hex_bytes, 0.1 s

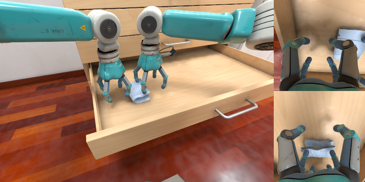R 51 277 385, 7 100 2, -44 5 -90, 92, tips 0 -53 123, 53 0 123, 0 53 124, -53 0 124. L -77 279 332, 3 100 1, 30 -1 95, 67, tips 0 40 123, 40 0 123, 0 -40 123, -40 0 123. Camera 607, 0 64 77, 100 0 0

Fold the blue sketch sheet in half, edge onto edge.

7FD7EF84C8007FF7C44468008008008008008008008008008008008008178168427D77D183B79A800800800800800800800800800800800800
